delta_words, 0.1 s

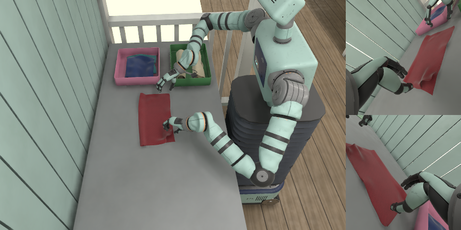R -57 989 1012, -28 95 -16, -85 -32 -43, 51, tips 13 8 104, 18 71 106, 3 71 105. L -23 970 735, -25 96 11, 87 27 -41, 24, tips 13 -21 104, 17 -58 105, 4 -57 105. Base. Camera 1067, -1 76 65, 100 2 0

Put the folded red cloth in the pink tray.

R left 8 up 3 near 14 tipaway 2 ccw 7 tipright 2 open 1t500500500i500501500m500501500 L right 7 up 11 near 12 ccw 1 tipleft 1 open 1t500500500i500500500m500499500 B500500500
